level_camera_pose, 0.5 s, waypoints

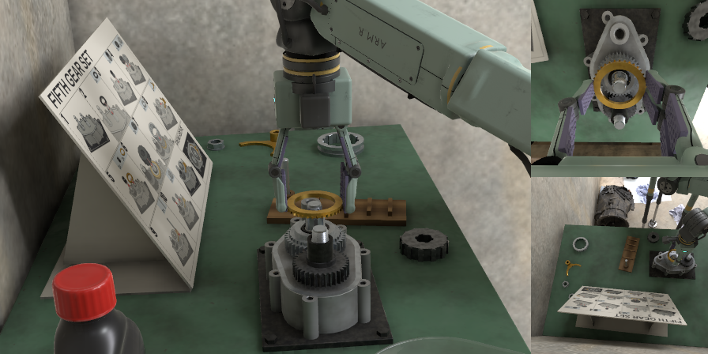R 37 399 882, -1 100 0, 100 1 3, 64. Base. Camera 527, -2 39 92, 100 5 0
R509600470499600500600501503064 B500500500

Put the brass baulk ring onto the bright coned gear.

R509607470499600500600501503055
